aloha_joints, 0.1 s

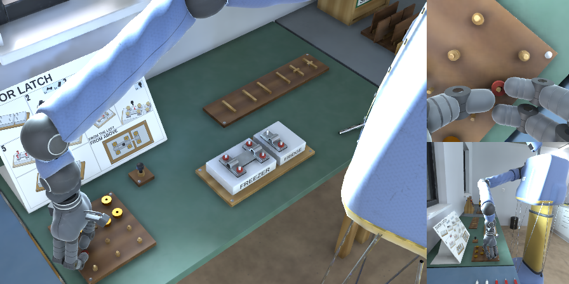R joints 73 -10 -107 67 -70 -10 64, 676 293 25, 0 1 -100, -23 97 1, 3, tips 0 -15 158, 15 16 161, -15 5 158. Torso joints 877. Base. Camera 48 766 1111, 36 -61 -71, -86 -52 1
[1.275, -0.175, -1.875, 1.166, -1.221, -0.170, 1.118, 0.02, 0.000, -0.015, 0.158, 0.015, 0.016, 0.161, -0.015, 0.005, 0.158, 0.877, 0.000, 0.000, 0.000]

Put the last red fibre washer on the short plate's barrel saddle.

[1.276, -0.175, -1.875, 1.169, -1.222, -0.171, 1.120, 0.00, 0.000, -0.010, 0.156, 0.015, 0.009, 0.158, -0.015, 0.005, 0.158, 0.877, 0.000, 0.000, 0.000]
